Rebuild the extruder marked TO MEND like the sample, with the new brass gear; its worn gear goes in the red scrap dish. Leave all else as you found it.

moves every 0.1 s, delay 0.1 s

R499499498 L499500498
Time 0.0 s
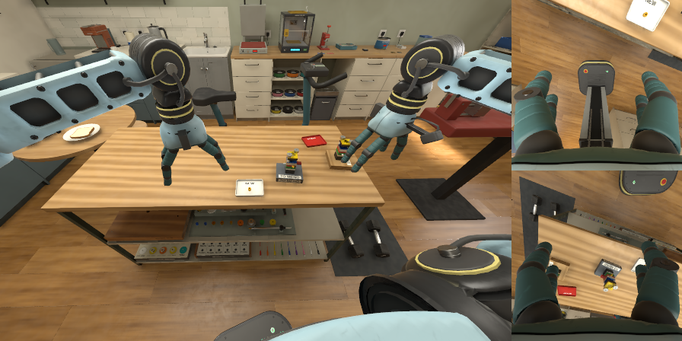C545 R574576336500600500406499465112t519434631i519566631m481566631r481434631e615532272 L463574324500600500594500535112t519566631i519434631m481434631r481566631e411531269

B499498503
B498491512
L500499499 B497483524
B496474536
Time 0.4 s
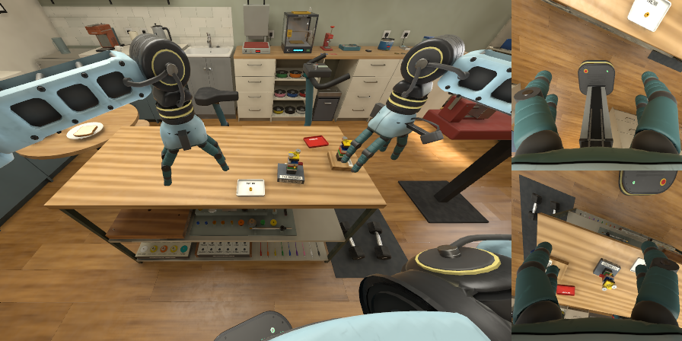C545 R575576336500600500406500465112t519434631i519566631m481566631r481434631e616532273 L464574324500600500593500535112t519566631i519434631m481434631r481566631e412531270

R503501500 B494466546
B493459555
B492454562
B492450569
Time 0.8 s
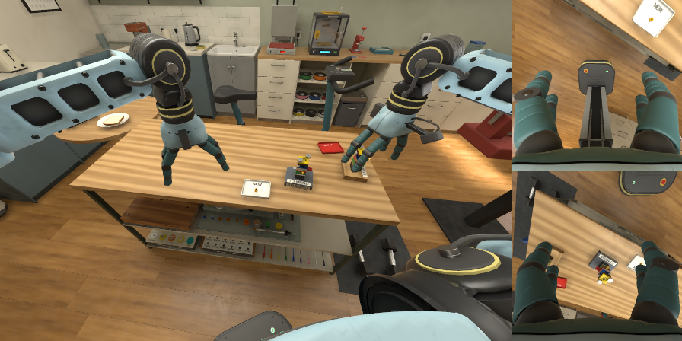C545 R574576337500600500406499465112t519434631i519566631m481566631r481434631e615532273 L464574324500600500593500535112t519566631i519434631m481434631r481566631e411531270

B492447574
L499500499 B492445576
B492444576
B492445575
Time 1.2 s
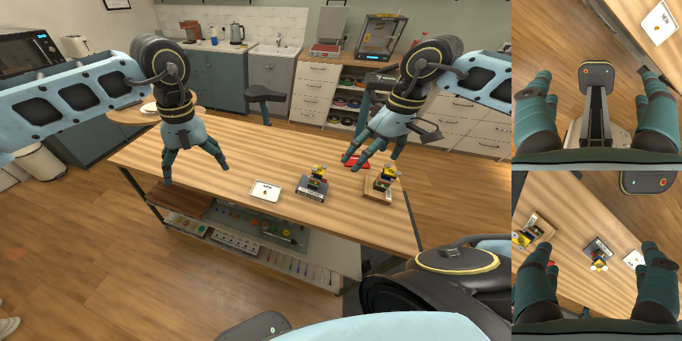C545 R574576337500600499406499465112t519434631i519566631m481566631r481434631e615532273 L463574324500600500593500536112t519566631i519434631m481434631r481566631e411531270

B493447573
B493451568
B493456560
B493462552
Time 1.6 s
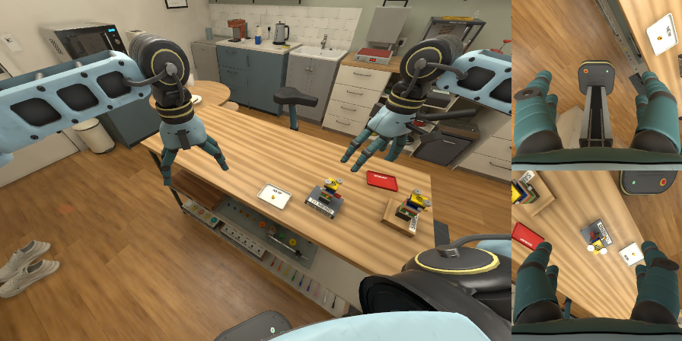C545 R574576337499600499406499465112t519434631i519566631m481566631r481434631e614532273 L463574324500600500593500535112t519566631i519434631m481434631r481566631e410531269

B495469543
B496477532
B497486520
B498494509
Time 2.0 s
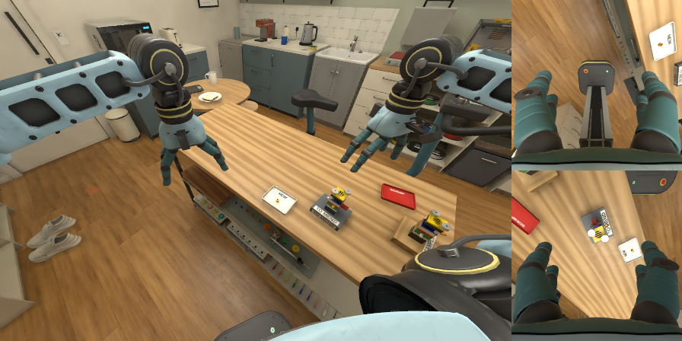C545 R574576336499600499406499465112t519434631i519566631m481566631r481434631e614532272 L463574324500600500593500536112t519566631i519434631m481434631r481566631e410531269

hold
hold
hold
hold
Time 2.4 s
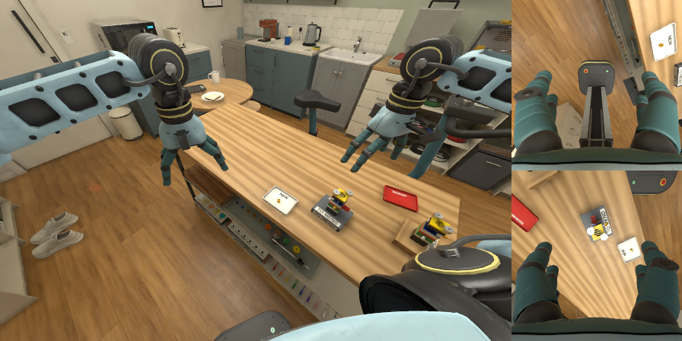C545 R574576336500600499406499465112t519434631i519566631m481566631r481434631e616532273 L463574324500600500593500535112t519566631i519434631m481434631r481566631e411531269

R500505498500498500500t500504500i500496500m500496500r500504500
R497511497500496500500t500512500i500488500m500488500r500512500
R494523496500492500500t500512500
R492535496501489500500t500511500i500489500m500489500r500511500
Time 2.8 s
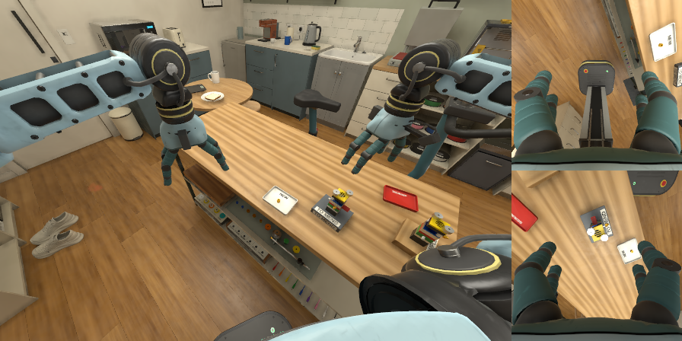C545 R574579336500600499408499462096t519445631i519557632m481557632r481443632e615532273 L463574324500600500593500535112t519566631i519434631m481434631r481566631e411531269

R491546496501486500500t500511500i500490500m500490500r500510500
R491553495501485500500t500511500i500489500m500489500r500511500
R491556495500486500500t500511500i500489500m500489500r500511500
R492554495500487500500t500511500i500490500m500490500r500510500
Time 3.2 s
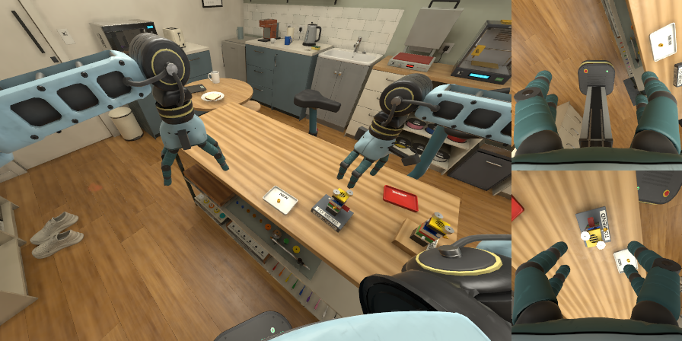C545 R571595335500600500415500448071t519458631i519545632m481545632r481455632e616534273 L463574324500600500593500535112t519566631i519434631m481434631r481566631e411531269

R494545496501490500500t500511500i500489500m500489500r500511500
R496534497t500512500i500489500m500489500r500511500
R497521497501497500500t500512499i500489499m500489499r500511499
Rt500506499i500488499m500488499r500512499
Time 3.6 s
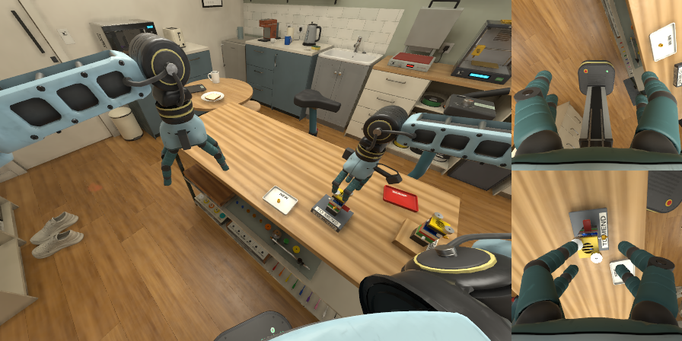C545 R570608335500600500419500441044t519472631i519532631m481532631r481468631e616537275 L463574324500600500593500535112t519566631i519434631m481434631r481566631e411531269

Rt500505500i500494500m500494500r500506500
Ri500495500m500495500r500505500
Rt500503499i500495499m500495499r500505499
Rt500510497i500484496m500484496r500516496
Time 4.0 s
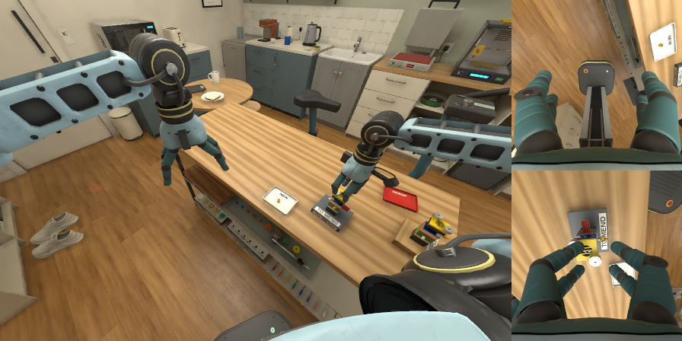C545 R570609335500600500420500441031t519477631i519524631m481524631r481476631e616537276 L463574324500600500593500536112t519566631i519434631m481434631r481566631e411531269

Rt500499500i500499500m500499500r500501500
Rt500497501
R499498498
Ri500503501m500503501r500497501
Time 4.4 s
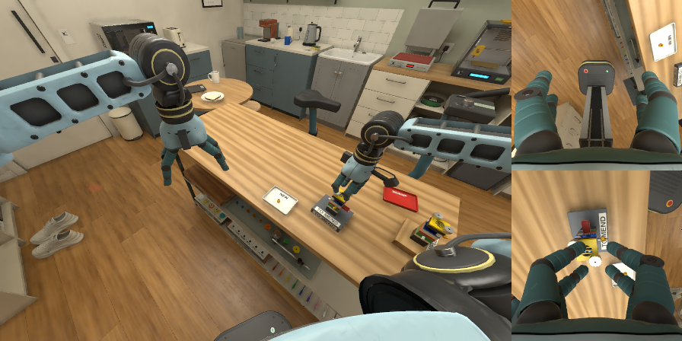C545 R570609335500600500420500441028t519477631i519522631m481522631r481478631e616537276 L463574324500600500593500535112t519566631i519434631m481434631r481566631e411531269

hold
hold
R497502502
R494506506
R490515513
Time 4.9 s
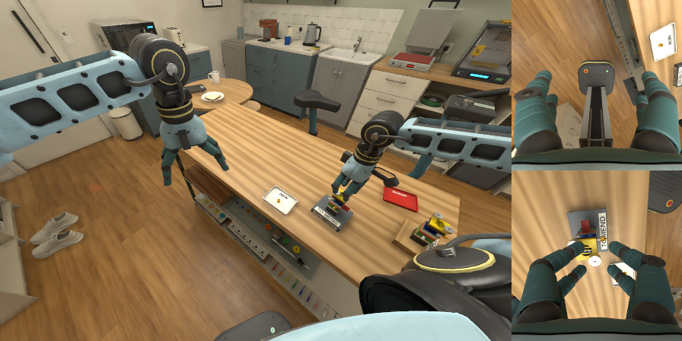C545 R569609335500600500420500441030t519477631i519523631m481523631r481477631e616538277 L463574324500600500593500535112t519566631i519434631m481434631r481566631e411531269

R487524517
R487526517
R489524514
R493516508
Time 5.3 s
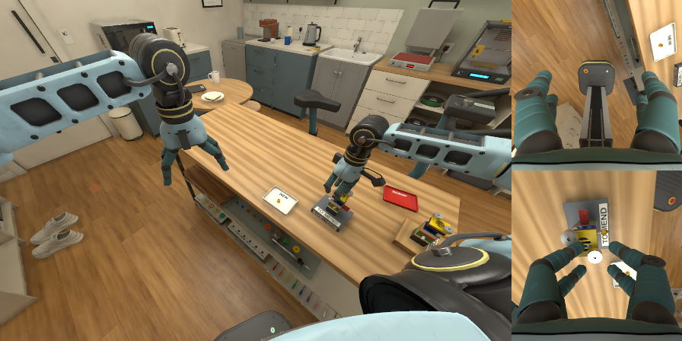C545 R566616340500600500420500440029t519478631i519523631m481523631r481477631e615550283 L463574324500600500593500535112t519566631i519434631m481434631r481566631e411531269

hold
Rt500504501i500495500m500495500r500505500
Rt500509501
Ri500495500m500495500r500505500
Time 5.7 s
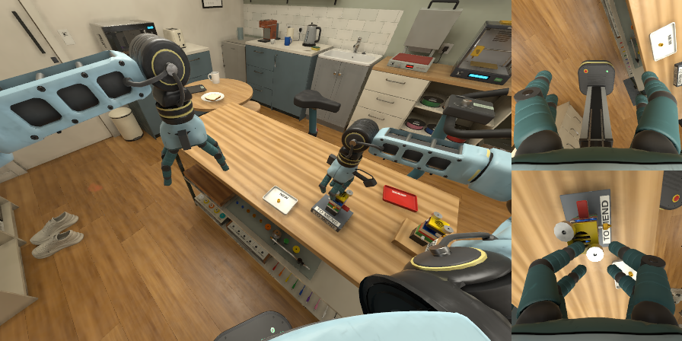C545 R565618343501600500420501441027t519478631i519521631m481521631r481479631e614554286 L463574324500600500593500535112t519566631i519434631m481434631r481566631e411531270

Rt499505500i500495500m500495500r500505500
Rt499505500i500495500m500495500r500505500
Rt499505499i500493498m500494498r500506498
Rt500515494i500479490m500480490r500520490
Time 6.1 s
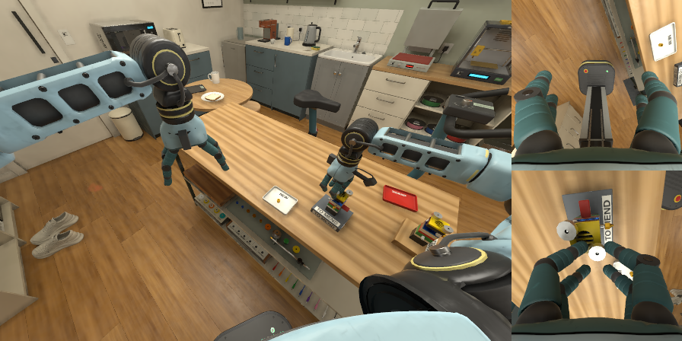C545 R565618343502600501420502441019t519481631i519517631m481515631r481485631e614554286 L463574324500600500593500535112t519566631i519434631m481434631r481566631e411531270

Rt500525488i500466479m500468480r500532480
Rt500527486i500463474m500468477r500532477
Rt499525487i500463475m500473481r500527481
R497504499500499502500t499526487i500462473m500472479r500528479
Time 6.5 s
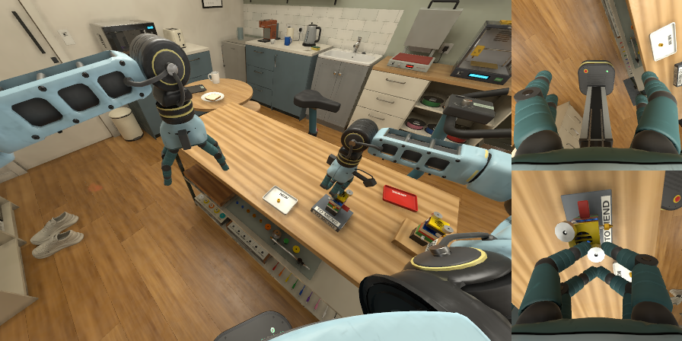C545 R565618342501600500420501440010t519486628i519513630m481505626r481495626e614554286 L463574324500600500593500536112t519566631i519434631m481434631r481566631e411531270

R496504499500492501500i500462472m500471478r500529478
R495504498500484501500
R494504498500478501500
R493504497500475502500
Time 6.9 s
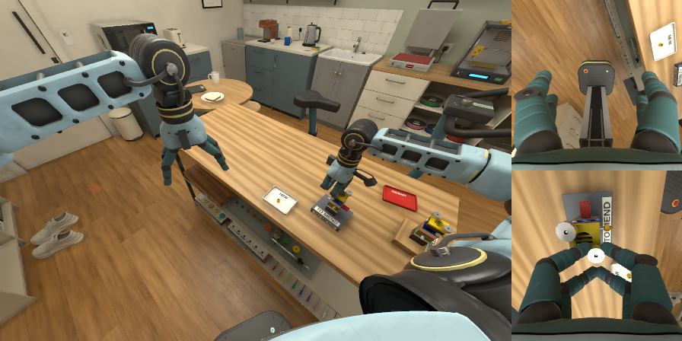C545 R564618342502600500426501433009t519487628i519512629m481505626r481495626e614554286 L463574325500600500593500535112t519566631i519434631m481434631r481566631e411531270

R493504497500474502500t499524487i500463473m500472479r500528479
R493504496500473502500i500464475m500473480r500527480
R492503496500473501500
R492503497500473501500t499519491i500471481m500476484r500524484
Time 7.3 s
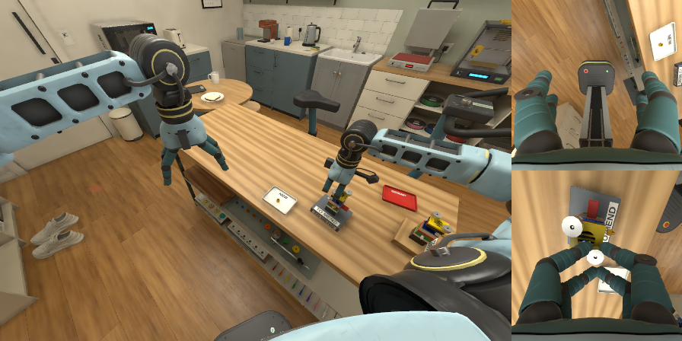C545 R564619341501600500447501415002t520489627i519508628m481505626r481495626e613553286 L463574325500600500593500535112t519566631i519434631m481434631r481566631e410531270

R491503497500473501500t499518491i500472481
R492503497500472501500m500477484r500523484
R493503496500472501500t497518492i500473482m500477485r500523485
R493503495500473501500t497517492i500474483m500478486r500522486
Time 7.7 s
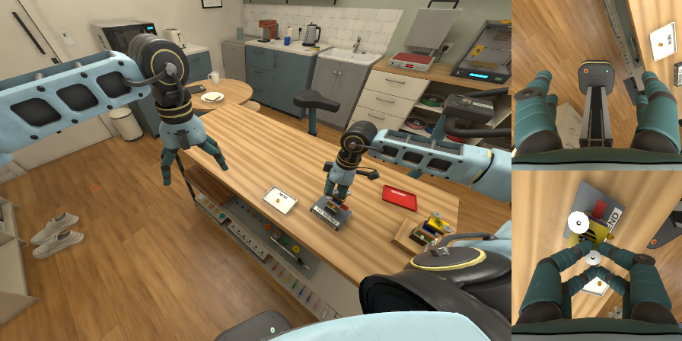C545 R563618340501600500472500404003t522489627i519509628m481505626r481495626e613552285 L463574324500600500593500535112t519566631i519434631m481434631r481566631e410531270

R493503495500479501500t497512495i500482489m500486492r500514492
Rt497499501i500499499m500503501r500496501
Rt497489503i500512502m500516504r500484504
Rt497487503i500514502m500517504r500483504
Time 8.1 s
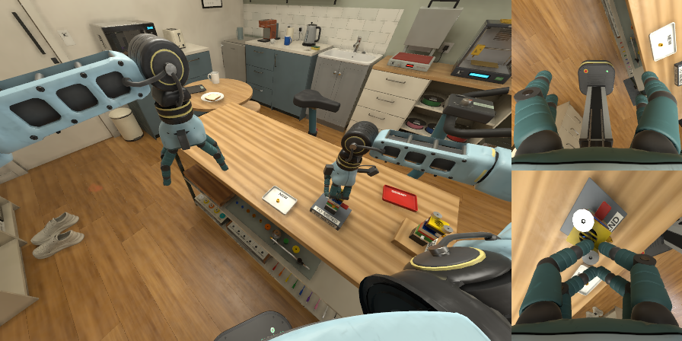C545 R563618339501600500491500400006t522489628i519511629m481507627r481493627e614551284 L463574324500600500593500535112t519566631i519434631m481434631r481566631e410531270

Rt497485503i500514502
Rt496486504i500507501
Rt496485504i500502501
R492504501t496485504
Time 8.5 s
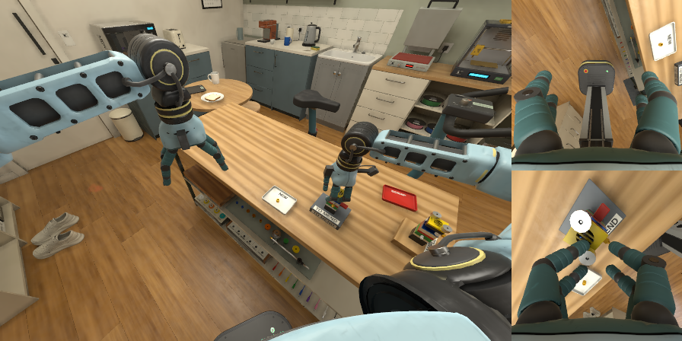C545 R563618339501600501492501400025t521483629i519524631m481522631r481478631e614551285 L463574324500600500593500535112t519566631i519434631m481434631r481566631e410531270

Rt495485504i500499500
R492504501t495484504
R495502501499501502500t495484504
R498499500499505502500t495483503
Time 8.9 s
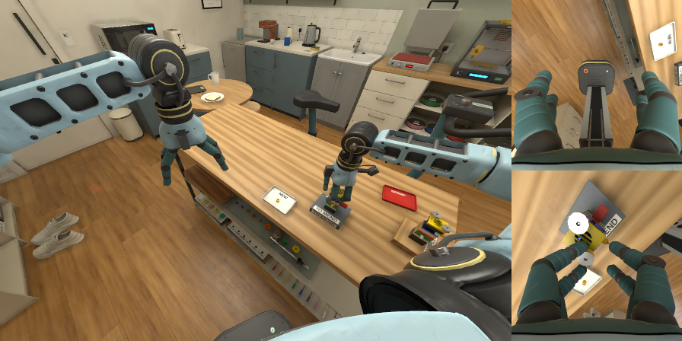C545 R563618339502600501492501400027t520480630i519523631m481522631r481477631e614551285 L463574325500600500593500535112t519566631i519434631m481434631r481566631e410531270

R502496499499511502500t495484503
R507494498500516502500t495484503
R511492498500520502500t496485502
R516492495500523501500t500498500
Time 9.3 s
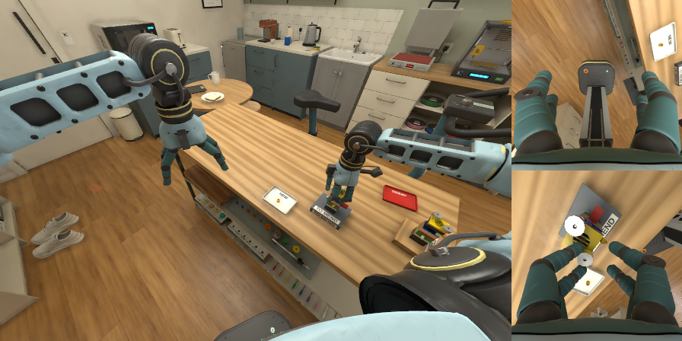C545 R565617338501600500479500402040t515467633i519523631m481522631r481477631e615545282 L463574324500600500593500536112t519566631i519434631m481434631r481566631e411531269

R519492493500524501500t503509498
R520494492500525500500t504512498
R520496491500525500500t503511498
R522497490500526499500t503512498
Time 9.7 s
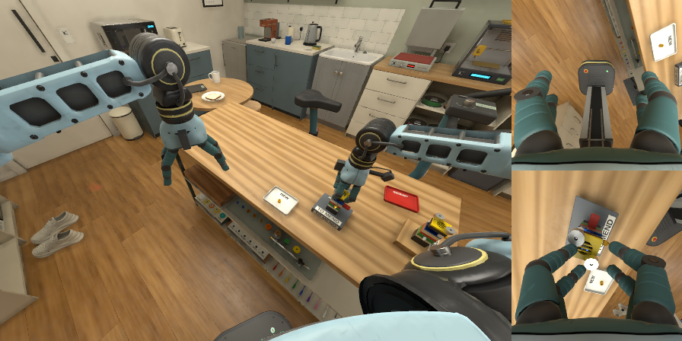C546 R571614336500600500454500411038t516469632i519523631m481522631r481476631e616537276 L464574324500600500593500535112t519566631i519434631m481434631r481566631e412530269

R522499490499526500500t503510498
R522501490499526500500t503509498
R520505491499524500500t503507499
R517508492499522500500
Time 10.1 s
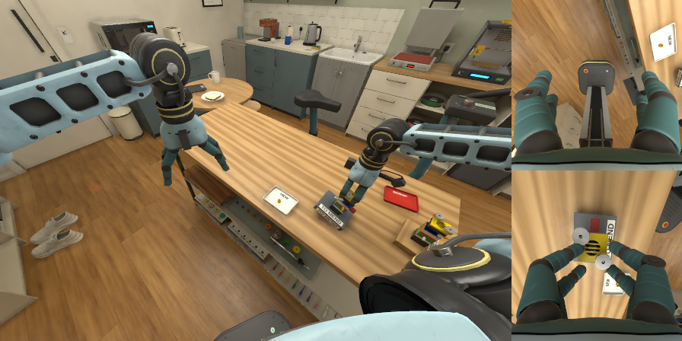C545 R577614335500600501432500427029t518478630i519523631m481522631r481477631e615531273 L464574324500600500593500535112t519566631i519434631m481434631r481566631e412530269

R512514492499516500500
R509520493499511500500t502505500i500499500m500496500r500506500
R505518494t501499501i500499500r500510500
R503516495i500499500m500496500r500505500
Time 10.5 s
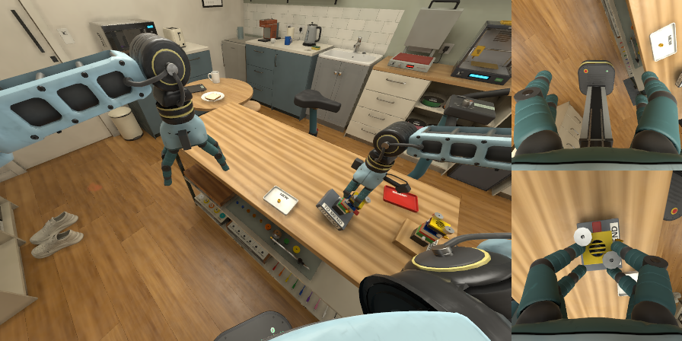C545 R581616335501600501421501438034t518479630i519528632m481521631r481479631e615530273 L464574324500600500593500535112t519566631i519434631m481434631r481566631e412531269

R502514495t501498501i500498499m500496500r500505500
Rt501499500m500496500r500503500
Ri500499499m500496500
Ri500499500
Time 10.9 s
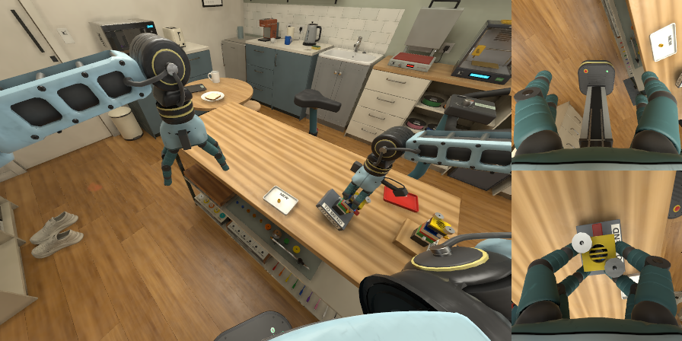C546 R581618334500600501420500440040t519474631i519530631m481518631r481484631e615531272 L464574324500600500593500536112t519566631i519434631m481434631r481566631e412530268

Ri500499500m500499500r500502500
Rt500514496i500479494m500482492r500520491
Rt500527489i500461483m500465479r500537477
R502503495499499499500t500534483i500451471m500456467r500545464
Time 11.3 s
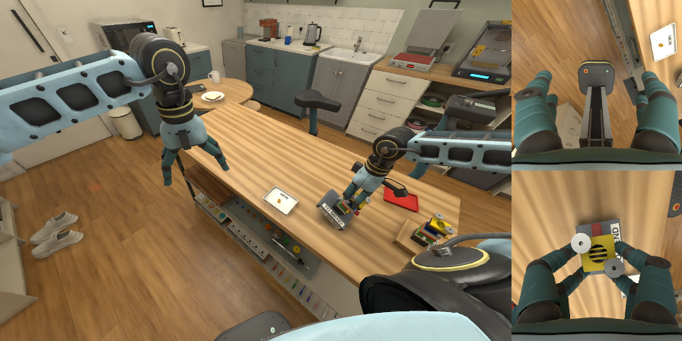C546 R581618334499600501420500440037t519475630i519528631m481513629r481487630e615531272 L464574324500600500593500536112t519566631i519434631m481434631r481566631e412530269

R502502495499492499500t500531485i500450470m500469475r500541468
R502501495499484499500t500528487m500481485r500540468
R503501496499477499500i500450471
R504502497499474499500r500541467
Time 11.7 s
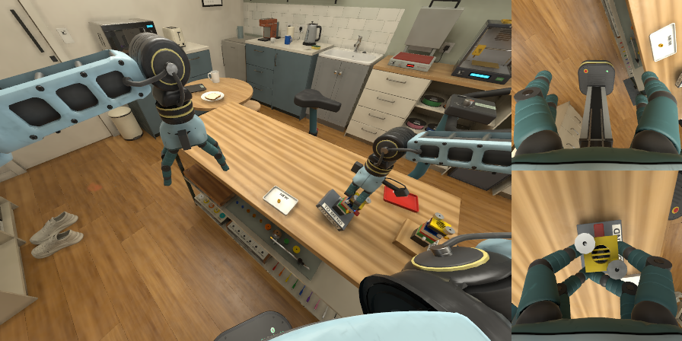C546 R581619334500600501425500434035t518480629i519531631m481496621r481488630e615531272 L464574324500600500593500535112t519566631i519434631m481434631r481566631e411530268

R504502499499472499500
R505501500500471499500t500523489
R505501500500470499500
R506501502500470499500i500446470m500480483
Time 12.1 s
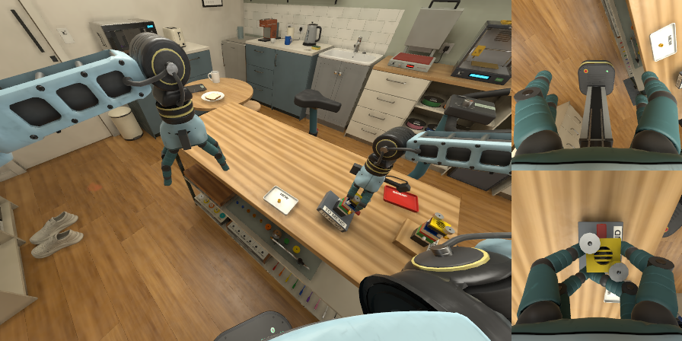C545 R582619335499600500446499416035t519482629i519533631m481497622r481490629e616532273 L464574324500600500593500535112t519566631i519434631m481434631r481566631e412530269

R507500505501471499500
R507500507501472500500
R506500508501472500500
R506500509502474500500t500517493i500456482m500483488r500531478
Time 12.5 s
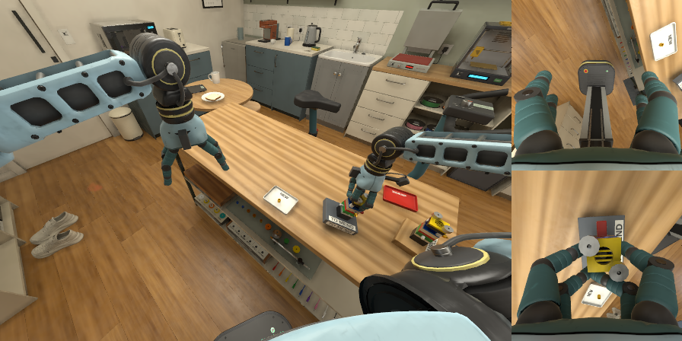C545 R582619336500600498473498404035t519482628i519533631m481497622r481491629e616534276 L464574324500600500593500536112t519566631i519434631m481434631r481566631e412531270

R505501508502480500500t500506498i500483497m500494496r500512494
Rt500498500i500501500m500501500r500499500
Rm500501500r500499500
R503502504
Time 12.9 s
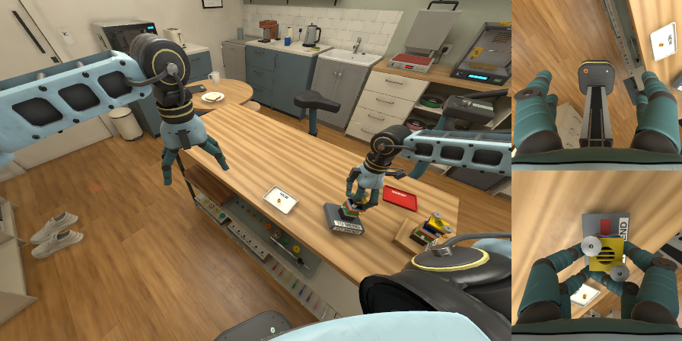C545 R582619337501600498492498400044t519483628i519543631m481499622r481489630e616535276 L464574325500600500593500536112t519566631i519434631m481434631r481566631e412531270

R495500503t500500501e502506500
R485498502t500500503i500499501m500517510r500496501
R482497502i500497501m500517509
R486497502501499500500t500501502
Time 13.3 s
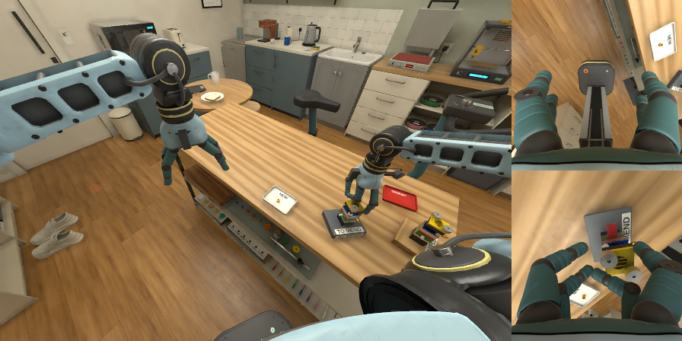C545 R579619337500600499493499400058t519481630i519556630m481506627r481486631e615537277 L463574324500600500593500535112t519566631i519434631m481434631r481566631e411531270

Rt500502499i500490502m500500501r500505498
Rt500504498i500485502m500496499r500510497
R498500499r500509497
hold
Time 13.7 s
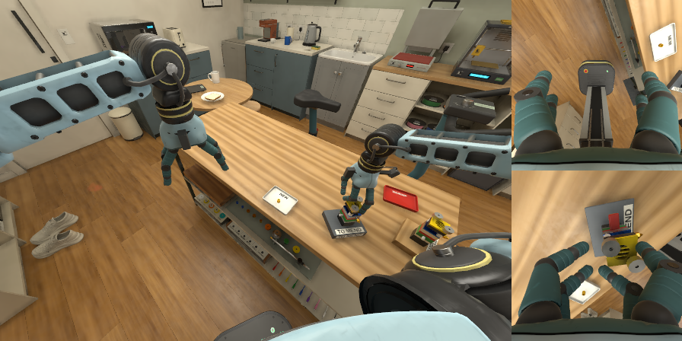C545 R578619337500600499494499400056t519484630i519556630m481508629r481491629e616537276 L463574324500600500593500535112t519566631i519434631m481434631r481566631e411531269

Ri500487502
hold
hold
Rr500501500
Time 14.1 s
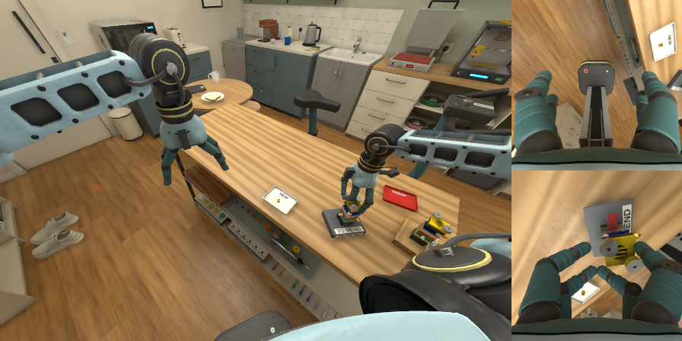C545 R578619337500600499494499400053t519485629i519555630m481507629r481493628e616538277 L463574324500600500593500536112t519566631i519434631m481434631r481566631e411531270

hold
hold
hold
hold
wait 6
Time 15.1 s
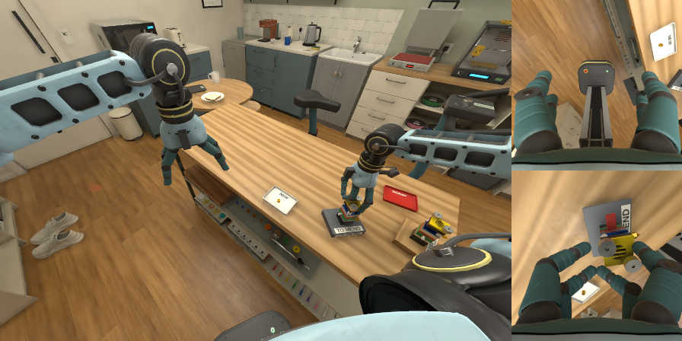C545 R578619337500600499494499400051t519485629i519553631m481507628r481492629e616538277 L463574324500600500593500535112t519566631i519434631m481434631r481566631e411531270

hold
hold
hold
hold
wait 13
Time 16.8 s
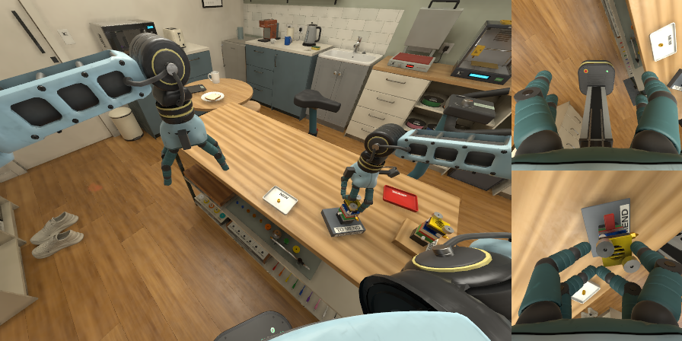C545 R578619337500600499494499400049t519485629i519551631m481506628r481492629e616538277 L463574324500600500593500535112t519566631i519434631m481434631r481566631e411531269

hold
hold
hold
hold
hold
hold
hold
Rr500502499
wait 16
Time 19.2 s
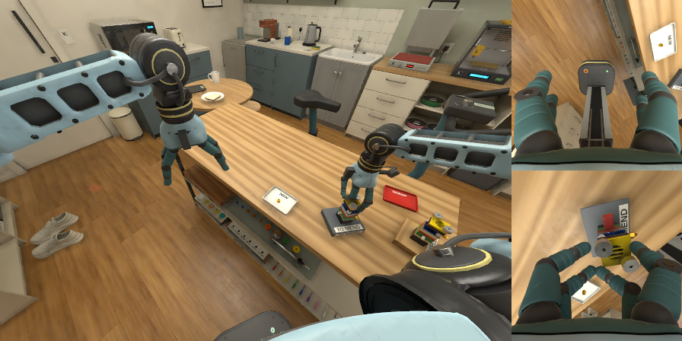C545 R578619337500600499494499400048t519485629i519550631m481505628r481492629e616538276 L463574324500600500593500535112t519566631i519434631m481434631r481566631e411531269

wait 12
R501499499t500499500r500502499
R501498499t500494501i500492501m500509503r500494501
R502494499t500484502i500491500m500523504r500480502
R501491499t500478502i500490500m500532504r500472502
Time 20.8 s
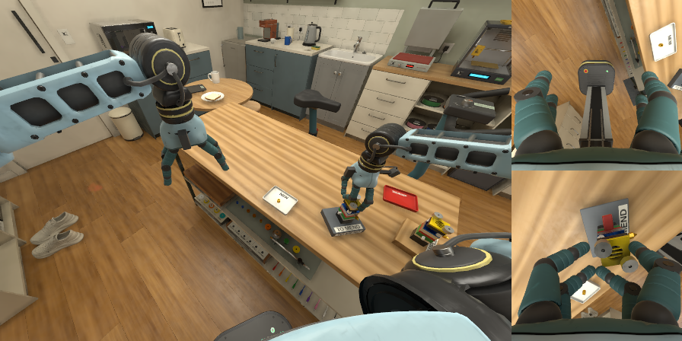C545 R578618337500600500494500400053t519479630i519548631m481508628r481486630e616537276 L463574324500600500593500535112t519566631i519434631m481434631r481566631e411531269

R501488498t500482501i500490500m500533503r500475501
R500487497m500527499r500485500
R501488494500497500500i500498500m500512499
R502491490500494500500m500511499
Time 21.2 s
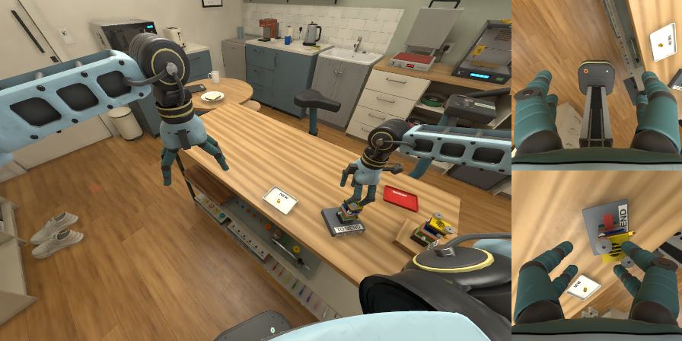C546 R578614337500600500494500400062t519461631i519539631m481534631r481462631e616535274 L463574324500600500593500535112t519566631i519434631m481434631r481566631e411530269

R503494485500491500500m500510500
R504495483500489500500m500511500
R503496484500488500500m500501500
R502498485500489500500m500497501
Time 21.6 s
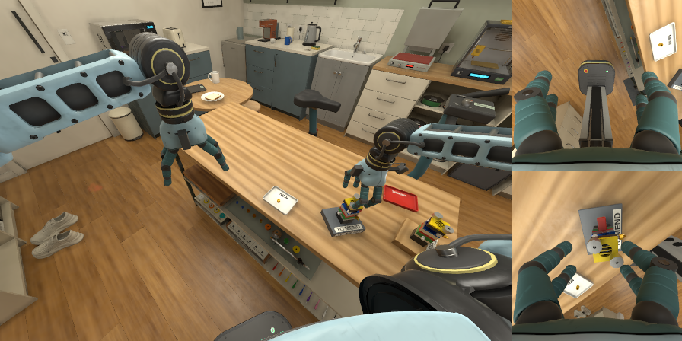C545 R579613333500600500505500400062t519461631i519539631m481543631r481462631e615531271 L463574324500600500593500535112t519566631i519434631m481434631r481566631e411531269

R502499488500491499500
R501499491500494500500m500497500
R501499494500496500500
hold
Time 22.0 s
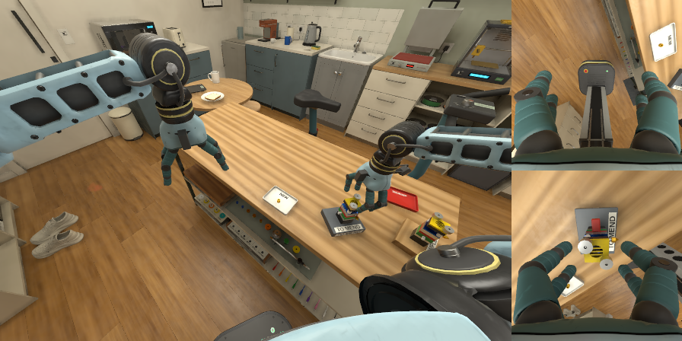C545 R580613330500600501513501401062t519461631i519539631m481539631r481462631e615529268 L463574324500600500593500535112t519566631i519434631m481434631r481566631e411531269

hold
hold
hold
R499508499
R499517499
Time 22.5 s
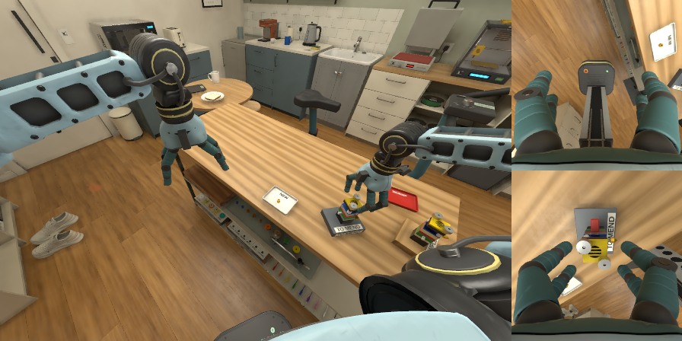C545 R580613330500600500514500401062t519461631i519539631m481539631r481462631e615529268 L463574324500600500593500535112t519566631i519434631m481434631r481566631e411531269

R500530500
R500537500
R500537500500500499500
R499532499
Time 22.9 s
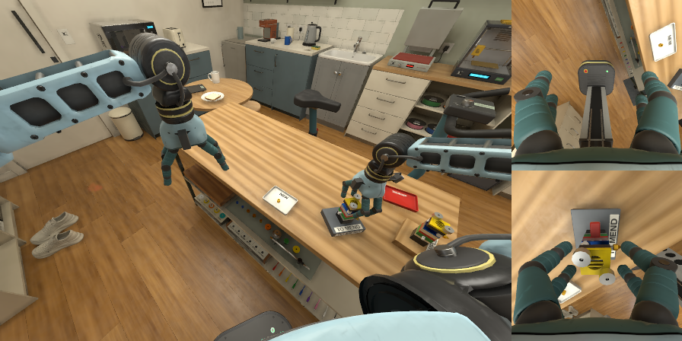C545 R580624330500600500514500401062t519461631i519539631m481539631r481462631e616533272 L463574324500600500593500535112t519566631i519434631m481434631r481566631e411531269

R499524499
R499517498500500500500
hold
hold
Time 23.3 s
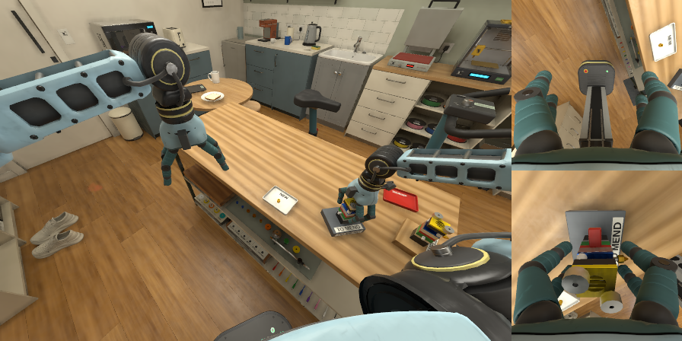C545 R580631330500600499514499401062t519461631i519539631m481539631r481462631e616536275 L463574324500600500593500535112t519566631i519434631m481434631r481566631e411531269

R500501499
Rt500506500i500494500m500494500r500506500
Rt500512500i500488500m500488500r500512500
Rt500512500i500488500m500488500r500512500
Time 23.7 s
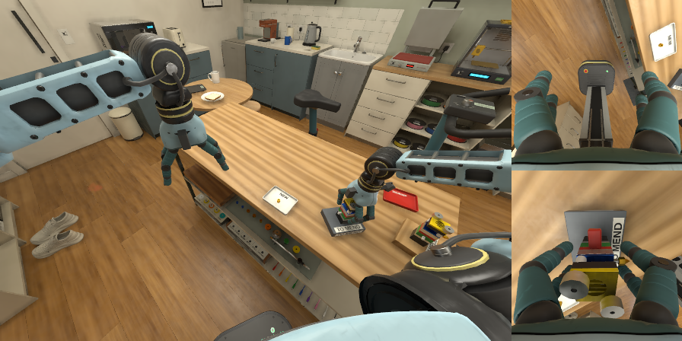C545 R580631330500600500514500401052t519466632i519534631m481534631r481466631e616537275 L463574324500600500593500536112t519566631i519434631m481434631r481566631e411531269

Rt500505500i500496500m500496500r500504500
Rt500509498i500486497m500486497r500514497
Rt500521492i500468487m500469488r500532487
Rt500532485i500455474m500455474r500546474
